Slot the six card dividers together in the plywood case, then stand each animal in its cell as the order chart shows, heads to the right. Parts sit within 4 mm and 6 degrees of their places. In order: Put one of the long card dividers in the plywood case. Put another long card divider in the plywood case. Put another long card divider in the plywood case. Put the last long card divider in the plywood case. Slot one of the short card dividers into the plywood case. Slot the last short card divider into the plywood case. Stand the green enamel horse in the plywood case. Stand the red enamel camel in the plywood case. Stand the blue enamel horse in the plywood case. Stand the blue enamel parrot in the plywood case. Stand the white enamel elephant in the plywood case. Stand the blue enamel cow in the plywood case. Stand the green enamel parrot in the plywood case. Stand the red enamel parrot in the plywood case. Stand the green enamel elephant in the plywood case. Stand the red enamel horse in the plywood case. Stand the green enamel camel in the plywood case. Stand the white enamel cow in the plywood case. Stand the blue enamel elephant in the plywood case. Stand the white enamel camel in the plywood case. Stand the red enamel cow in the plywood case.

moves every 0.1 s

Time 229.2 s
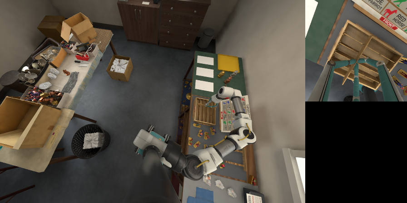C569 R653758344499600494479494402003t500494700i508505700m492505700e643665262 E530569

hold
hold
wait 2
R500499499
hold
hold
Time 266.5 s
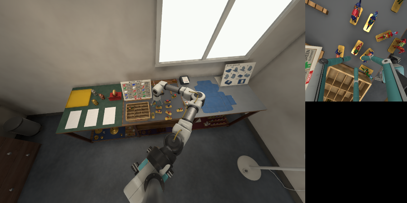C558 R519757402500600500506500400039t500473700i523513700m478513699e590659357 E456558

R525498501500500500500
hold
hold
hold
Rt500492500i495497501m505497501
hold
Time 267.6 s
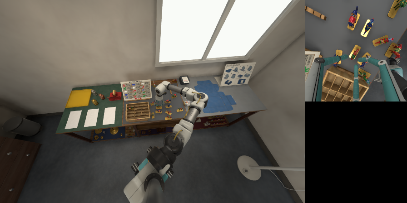C558 R524757403500600500506500400031t500462700i512507700m488507699e594658354 E456558

hold
hold
R500510498
R500522497500499500500
R500530497
R500528499500499500500
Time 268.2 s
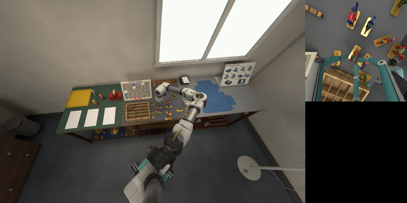C558 R524764402500600500507500400030t500462700i512507700m489506700e593659355 E456558

R500521501
R499513502
R500507502
hold
hold
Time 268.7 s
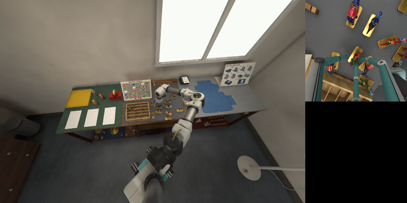C558 R524770403500600500507500400030t500462700i512507700m489506700e590661356 E456558

hold
Rt500507500i494497500m506497500
Rt500503502
Rt500503502
Rt500503502
Rt500506501
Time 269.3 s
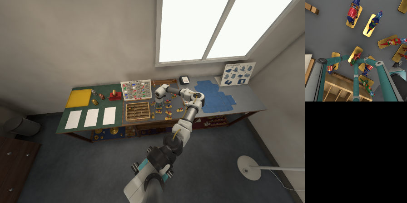C558 R524770404500600500507500400018t500467702i506504700m494504700e590661356 E456558

Rt500507500
Rt500508500
Rt500508500
Rt500508500
Rt500509499
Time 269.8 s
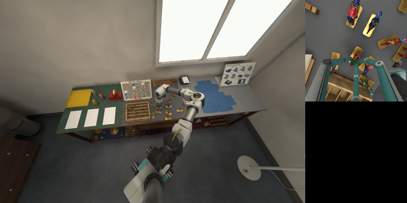C558 R524770404500600500507500400010t500479702i506504700m494504700e590661356 E456558

Rt500510498
Rt500511497i499499499m501499499
Ri498497499m501497499
R500497498i498494498m501494498
R500493498i497491498m501491498
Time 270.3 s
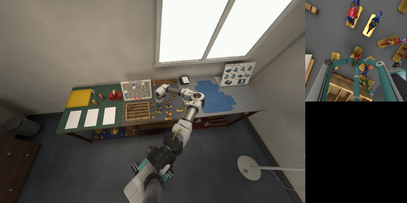C558 R524770403500600500507500400008t500485701i506506700m494506700e591661356 E456558

R500486499i497489497m502490497
R499475499t500507498i496489497m502490497
R499466499
R500464498
R501467498
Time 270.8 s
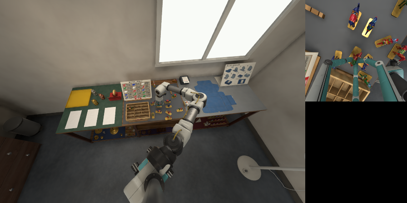C558 R524760404500600500507500400007t500482702i505502699m494502699e593659355 E456558

R500477498
hold
hold
hold
hold
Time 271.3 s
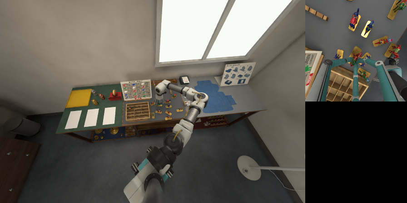C558 R524755403500600500507500400007t500482702i505502699m494502699e594658354 E456558

R491487499
R480478499
R459475500499499499500e475498518
R442481500
R428488502498498498500
